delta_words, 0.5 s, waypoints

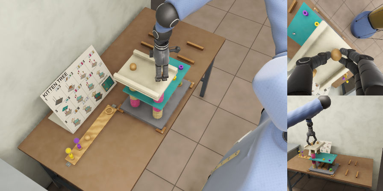R 62 1092 871, -1 100 -1, 16 -1 -99, 21, tips 0 -22 176, 15 22 177, -15 21 177. Base. Camera 1501, -1 83 56, 100 1 0

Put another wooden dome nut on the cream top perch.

R right 2 down 4 away 1 tipaway 0 close 16t500510496i500490497m500493498 B500500500
